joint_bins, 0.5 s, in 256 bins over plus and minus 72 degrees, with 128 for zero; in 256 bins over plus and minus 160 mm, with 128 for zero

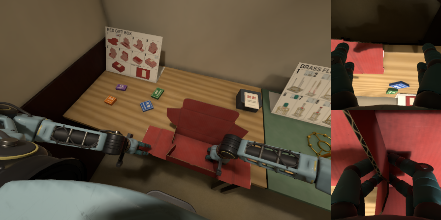R joints 64 36 -110 99 51 -60 -12, 398 -129 779, 13 0 -99, -2 100 -1, 0, tips 20 -5 129, 19 9 129, -19 4 128, -19 -11 130. L joints 35 73 -94 127 13 -53 -6, 313 254 803, 36 -3 -93, -1 100 -3, 112, tips 19 66 131, 19 -66 131, -19 -66 131, -19 66 131. Torso joints 783. Base. Head 20 54. Camera 118 26 1473, 55 20 -81, 34 -94 0

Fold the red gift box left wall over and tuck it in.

128 128 128 128 128 128 128 0 128 128 128 128 128 128 128 128 128 128 128 128 102 116 114 106 42 112 185 255 128 128 128 128 128 128 128 128 128 128 128 128 127 128 128 128 128 128
